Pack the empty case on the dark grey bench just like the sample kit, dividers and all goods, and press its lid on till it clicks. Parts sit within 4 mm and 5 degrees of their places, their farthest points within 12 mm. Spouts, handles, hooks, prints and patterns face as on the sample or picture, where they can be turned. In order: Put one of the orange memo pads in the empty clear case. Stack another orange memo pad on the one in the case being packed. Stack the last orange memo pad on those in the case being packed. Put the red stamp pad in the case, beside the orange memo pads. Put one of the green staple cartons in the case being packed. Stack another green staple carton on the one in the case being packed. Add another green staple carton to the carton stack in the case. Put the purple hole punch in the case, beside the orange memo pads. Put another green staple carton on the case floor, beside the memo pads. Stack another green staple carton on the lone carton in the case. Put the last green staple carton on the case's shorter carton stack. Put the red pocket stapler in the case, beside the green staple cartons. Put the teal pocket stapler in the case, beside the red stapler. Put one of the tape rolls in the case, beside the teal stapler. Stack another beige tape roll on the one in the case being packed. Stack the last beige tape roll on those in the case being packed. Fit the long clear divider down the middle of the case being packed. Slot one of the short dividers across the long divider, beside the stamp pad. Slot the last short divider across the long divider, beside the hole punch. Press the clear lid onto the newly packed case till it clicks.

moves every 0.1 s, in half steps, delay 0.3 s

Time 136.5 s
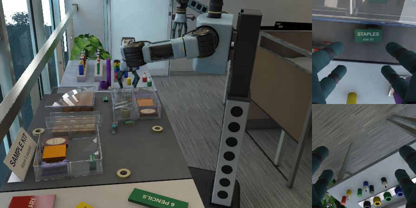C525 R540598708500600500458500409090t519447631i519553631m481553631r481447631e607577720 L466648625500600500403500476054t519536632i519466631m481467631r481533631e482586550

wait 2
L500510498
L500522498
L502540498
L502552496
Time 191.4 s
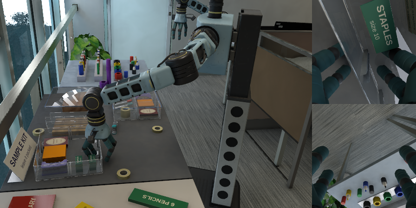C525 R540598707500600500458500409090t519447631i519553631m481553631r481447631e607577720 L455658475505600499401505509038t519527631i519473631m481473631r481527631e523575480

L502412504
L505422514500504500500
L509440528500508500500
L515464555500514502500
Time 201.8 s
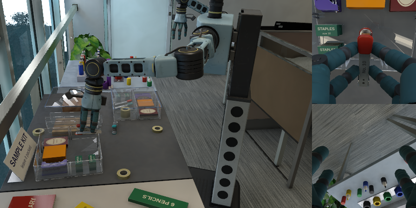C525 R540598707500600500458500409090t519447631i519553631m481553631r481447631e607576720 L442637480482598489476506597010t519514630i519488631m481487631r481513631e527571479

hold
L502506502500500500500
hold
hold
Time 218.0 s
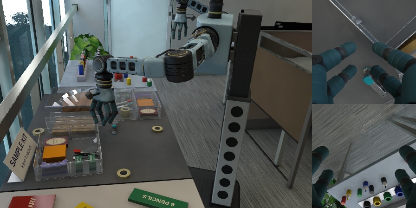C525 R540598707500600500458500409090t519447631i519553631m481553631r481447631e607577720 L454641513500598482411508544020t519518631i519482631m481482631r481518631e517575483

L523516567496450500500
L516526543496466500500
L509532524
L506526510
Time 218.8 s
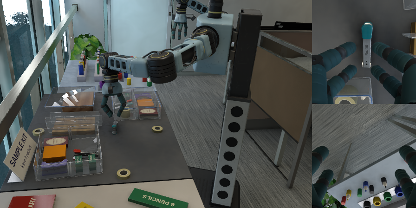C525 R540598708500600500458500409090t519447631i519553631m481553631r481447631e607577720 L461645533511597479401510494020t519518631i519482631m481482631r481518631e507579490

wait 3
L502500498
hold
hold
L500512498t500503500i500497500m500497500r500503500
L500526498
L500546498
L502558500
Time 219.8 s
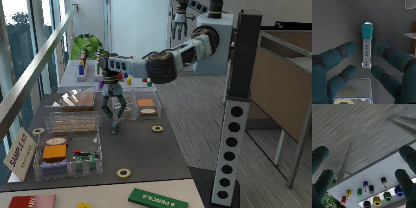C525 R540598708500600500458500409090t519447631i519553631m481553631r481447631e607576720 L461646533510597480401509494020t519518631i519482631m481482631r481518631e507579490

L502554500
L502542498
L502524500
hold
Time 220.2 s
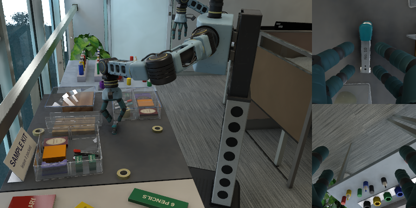C525 R540598708500600500458500409090t519447631i519553631m481553631r481447631e607576720 L461653533511597479401510494025t519521631i519479631m481479631r481521631e506581491

hold
hold
hold
Lt500496500i500505500m500506499r500495500
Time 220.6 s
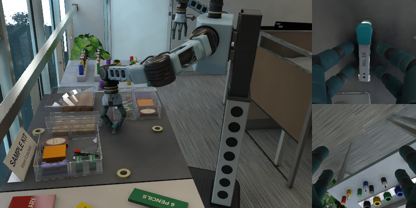C525 R540598708500600500458500409090t519447631i519553631m481553631r481447631e607577720 L461657533511597479401510494026t519521631i519479631m481479631r481521631e506582491

hold
Lt500496500i500505500m500506500
Lt500496500i500505500m500505500r500495500
Lt500496500i500505500m500504500r500495500
Lt500496500i500505500m500505500r500495500
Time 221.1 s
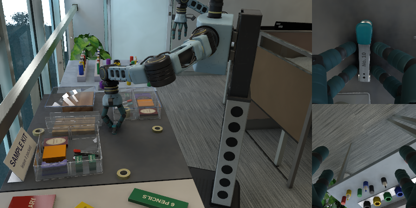C525 R540598708500600500458500409090t519447631i519553631m481553631r481447631e607576720 L461657533510597480401509494018t519517631i519484631m481484631r481517631e506582491

Lt500498500i500501500m500500499r500501500
Lt500497499i500506498m500506498r500494498
Lt500493497i500512495m500512495r500487495
Lt500490496i500517492m500517493r500482492
L502494498
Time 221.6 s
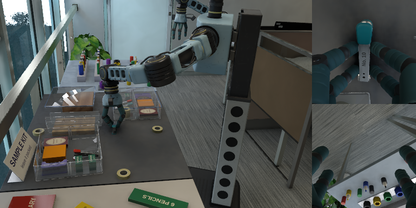C525 R540598708500600500458500409090t519447631i519553631m481553631r481447631e607576720 L461657533510597480401509494012t519514631i519486632m481486631r481515632e506582491

L502482498r500484493
L502458498i500515493
L502430500
L500408498
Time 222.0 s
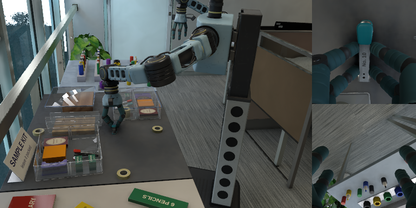C525 R540598708500600500458500409090t519447631i519553631m481553631r481447631e607577720 L461657533511597480401509494009t519513631i519488631m481488631r481513631e506582491

L498394494500504500500
L495398484502514498500
L488412467504528498500
L481436447506544498500
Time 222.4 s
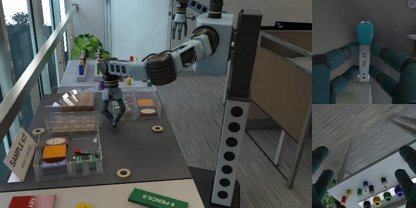C525 R540598708500600500458500409090t519447631i519553631m481553631r481447631e607576720 L461646533510597480401509494009t519513631i519488631m481488631r481513631e508579489

L473464431506558500500
L468482414506570502500
L463494402506582502500
L461498394504588502500
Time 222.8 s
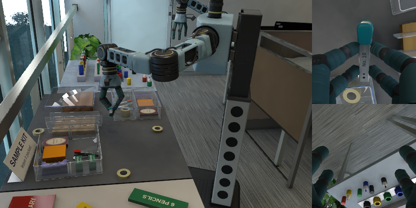C525 R540598708500600500458500409090t519447631i519553631m481553631r481447631e607576720 L458633527508598481401510510009t519513631i519488631m481488631r481513631e512575486

L459498390502594502500
L459498390498594504500
L459498392496592506500
L461504398494586506500
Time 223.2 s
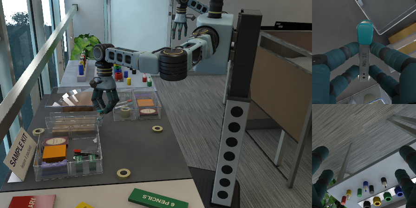C525 R540598708500600500458500409090t519447631i519553631m481553631r481447631e607577720 L452632513499599483414508551009t519513631i519488631m481488631r481513631e519573482

L464514408494578506500
L470536422494566506500
L477564441494550506500
L486576459494534504500
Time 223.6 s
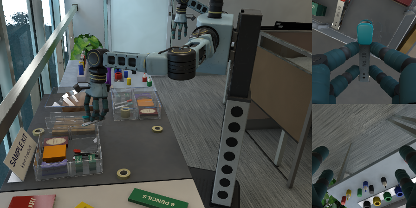C525 R540598707500600500458500409090t519447631i519553631m481553631r481447631e607576720 L445632496489598485448508585009t519513631i519488631m481488631r481513631e524571480

L493572478496520502500
L498552492498510502500
L502530498
hold
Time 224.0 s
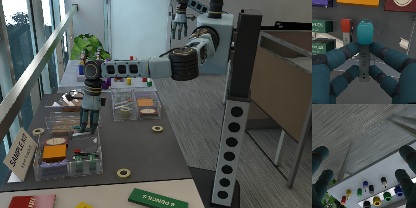C525 R540598707500600500458500409090t519447631i519553631m481553631r481447631e607576720 L441642487483598486473509596009t519513631i519488631m481488631r481513631e524573480

hold
hold
hold
hold
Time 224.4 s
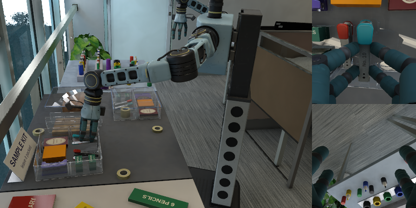C525 R540598707500600500458500409090t519447631i519553631m481553631r481447631e607576720 L441647486482597486475510596009t519513631i519488631m481488631r481513631e523573480

hold
L502498502
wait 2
L500508502500498500500
L500522502
L500538502500496500500
L502548500
L502544500
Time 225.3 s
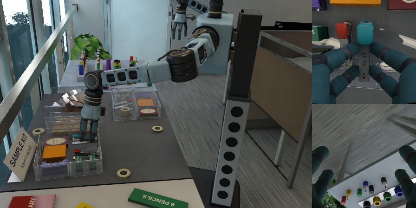C525 R540598707500600500458500409090t519447631i519553631m481553631r481447631e607576720 L441647486482597486475510596009t519513631i519488631m481488631r481513631e523573480

L502532500t500491496i500514494
L502518500
hold
hold
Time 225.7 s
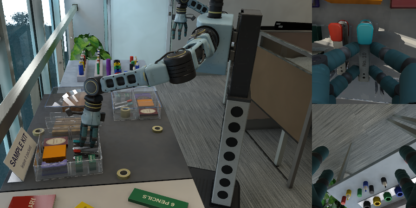C525 R539598707500600500458500409090t519447631i519553631m481553631r481447631e607576720 L441655487483597485474510596009t519513631i519488631m481488631r481513631e521575481

hold
hold
Lt500495498i500507497m500508497r500492497
Lt500500501i500499500m500501500r500501500
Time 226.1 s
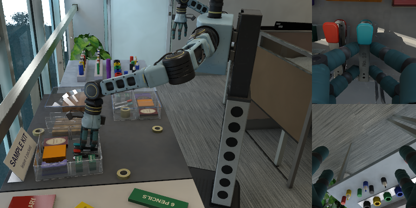C525 R540598707500600500458500409090t519447631i519553631m481553631r481447631e607576720 L441656486483597485474510596009t519513630i519488631m481488631r481513631e521575481

Lt500502500i500498500m500498500r500502500
Lt500503500i500497500m500497500r500503500
hold
hold
Li500498500m500498500r500501500
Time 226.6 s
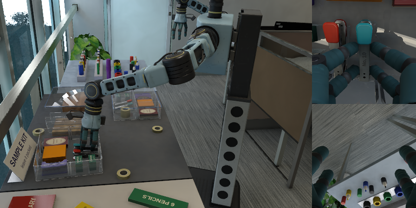C525 R540598707500600500458500409090t519447631i519553631m481553631r481447631e607576720 L441656486483597485474510596014t519516631i519485631m481486631r481516631e521575481

Lm500498500r500501500
Lt500501500m500498500
Li500499500
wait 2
L502486500
L502470500
L502440500
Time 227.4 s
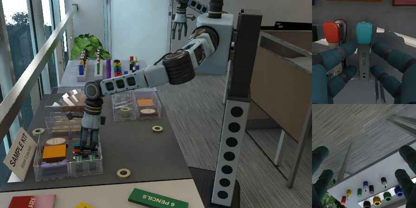C525 R540598707500600500458500409090t519447631i519553631m481553631r481447631e607576720 L441656486482597485474510596019t519518631i519482631m481482631r481518631e521575481

L500410502
L500376502
L502354500
L502348500
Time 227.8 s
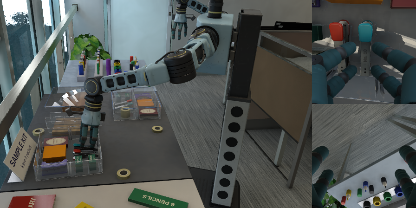C525 R540598707500600500458500409090t519447631i519553631m481553631r481447631e607576720 L441649487482597485474510596019t519518631i519482631m481482631r481518631e522574480

L502356500
L502386500
L502420500
L502454500
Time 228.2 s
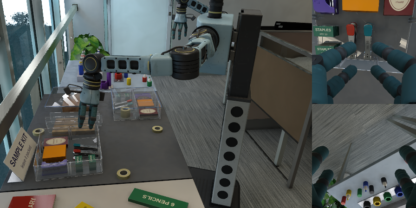C525 R540598707500600500458500409090t519447631i519553631m481553631r481447631e607576720 L440626487482597485474510596019t519518631i519482631m481482631r481518631e525570479

hold
hold
hold
hold
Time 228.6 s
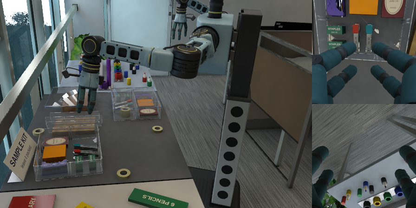C525 R539598707500600500458500409090t519447631i519553631m481553631r481447631e607576720 L440616487482597485474510596019t519518631i519482631m481482631r481518631e525570479

hold
B500506503
B499517508
B498530515
B497541521
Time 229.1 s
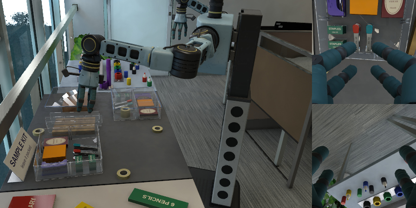C525 R539598707500600500458500409090t519447631i519553631m481553631r481447631e606576720 L441616486482597485473510596019t519518631i519482631m481482631r481518631e525570479

B497551526
B496557528
B496561530
B496562531
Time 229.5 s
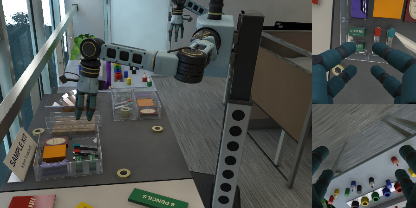C525 R530598689500600500464500407090t519447631i519553631m481553631r481447631e596576706 L444616463483597484468510594019t519518631i519482631m481482631r481518631e529570460

B496560531
B496555528
B496548524
B497539520
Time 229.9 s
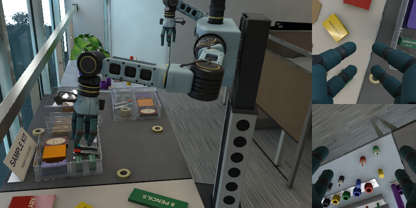C525 R518598658501600500472500404090t519447631i519553631m481553631r481447631e582577681 L452616425485597483460510591019t519518631i519482631m481482631r481518631e537570431

B498527514
B500515508
hold
hold
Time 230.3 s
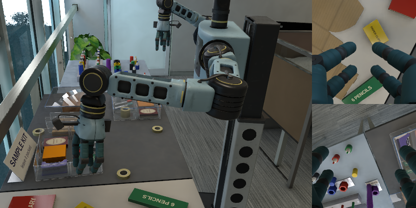C525 R511597637500600500478501402090t519447631i519553631m481553631r481447631e575577664 L460617400486597482454509588019t519518631i519482631m481482631r481518631e544570412

hold
hold
hold
hold
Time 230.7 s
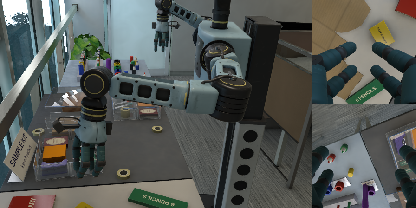C525 R510598637501600500478500402090t519447631i519553631m481553631r481447631e574577663 L460616400486597482454510588019t519518631i519482631m481482631r481518631e544570410

hold
hold
hold
hold
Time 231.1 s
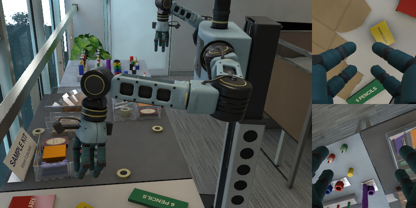C525 R511598636500600500478500402090t519447631i519553631m481553631r481447631e574576663 L460616399486597482454510588019t519518631i519482631m481482631r481518631e544570410

hold
L505502512502496500500t500507501i500493500m500493500r500507500
L511506527502492500500t500512501i500488500m500488500r500512500
L521512557504482500500
L532518584506474500500t500506500
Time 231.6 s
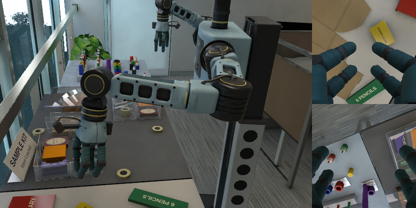C525 R511598636500600500478500402090t519447631i519553631m481553631r481447631e574576663 L460616400486597482454510588022t519519631i519481631m481481631r481519631e544570410

L543526612510464500500
L548530632512458501500
L553534645514454501500
L555536649514452501500
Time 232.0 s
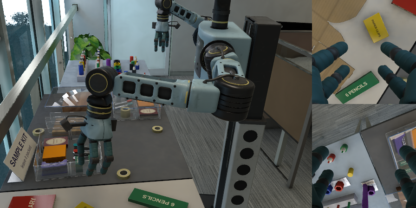C525 R511598636500600500478500402090t519447631i519553631m481553631r481447631e574576663 L464619411488598483443507582042t519529631i519471631m481471631r481529631e547569410

L557536651514452499500
L557536651512452499500
L557536653512452499500
L557536653512452499500
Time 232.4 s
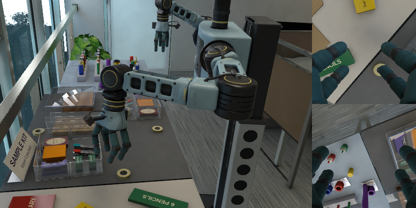C525 R510598637501600500478500402090t519447631i519553631m481553631r481447631e573576663 L472624434491599486425502566043t519529631i519470631m481470631r481530631e547569410

L557538653512450497500
L555536651512450497500
L555538651510450496500e411540528
L555536651510452496500e400548543
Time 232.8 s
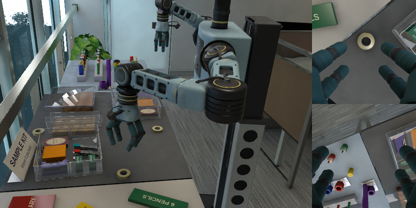C525 R511598637500600500478500402090t519447631i519553631m481553631r481447631e573576663 L481630457494599490410499544043t519529631i519470631m481470631r481530631e540573411

L555536651508452494500e393554553
L557536651510452494500
L557536651508452494500
L557536651508450494500
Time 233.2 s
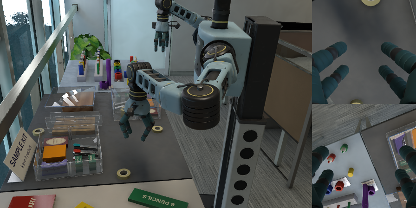C525 R510598637500600500478500402090t519447631i519553631m481553631r481447631e573576663 L489636481498600494402500518043t519529631i519470631m481470631r481530631e525580417

L555534651508450494500
L555536649508452494500
L551532641506454494500
L548530625506460494500
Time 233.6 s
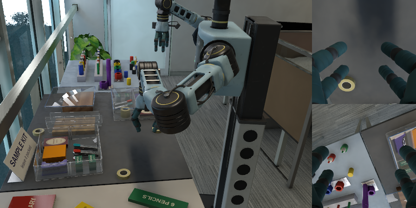C525 R511598637500600500478500402090t519447631i519553631m481553631r481447631e574576663 L498642505503600497400502492043t519529631i519470631m481470631r481530631e509591431

L537522596504468496500
L527516567504478498500
L516508537
L507504516
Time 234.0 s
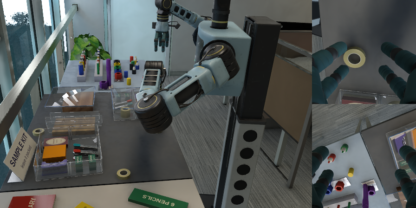C525 R511598637500600500478500402090t519447631i519553631m481553631r481447631e574576663 L505647525506600501405506470043t519529631i519470631m481470631r481530631e500601449

L504502504502498500500
L502500500
hold
hold
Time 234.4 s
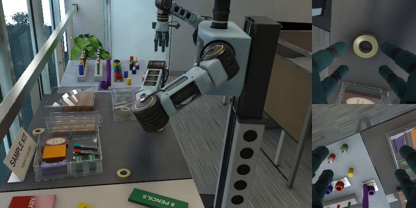C525 R511598637500600500478500402090t519447631i519553631m481553631r481447631e574576663 L507648530506600502407506464043t519529631i519470631m481470631r481530631e499604453

hold
hold
L502500494
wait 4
L500512498500502500500
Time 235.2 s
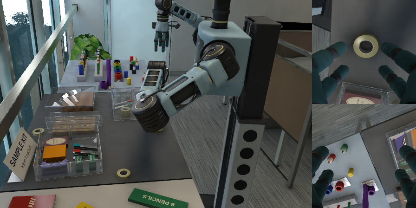C525 R511598637500600500478500402090t519447631i519553631m481553631r481447631e574576663 L507648530506600502407507464043t519529631i519470631m481470631r481530631e499604453

L500524500500506500500
L502544500500508500500
L502556500500508500500
L502554498
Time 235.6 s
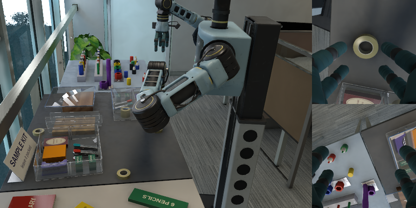C525 R511598637500600500478500402090t519447631i519553631m481553631r481447631e574576663 L507650530506600502406507465043t519529631i519470631m481470631r481530631e500604453

L502542498
hold
hold
L502504498
